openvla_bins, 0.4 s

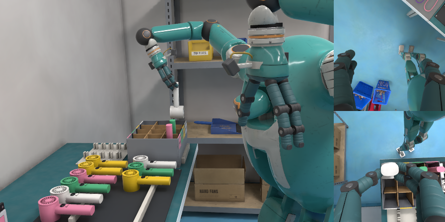R 30 -109 1463, 52 85 9, -17 20 -97, 21, tips 0 -20 145, 12 21 147, -12 17 145. L 176 31 626, 5 97 23, -34 -20 92, 126, tips 0 75 145, 12 -74 147, -12 -74 147. Base. Camera 497, -5 -97 -23

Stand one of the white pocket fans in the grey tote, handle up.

129 147 132 129 130 128 13 128 125 129 128 131 129 128 130 129 128 128 128 128 128 128 255 128 128 128 128 128 128 128 128 128 128 128 128
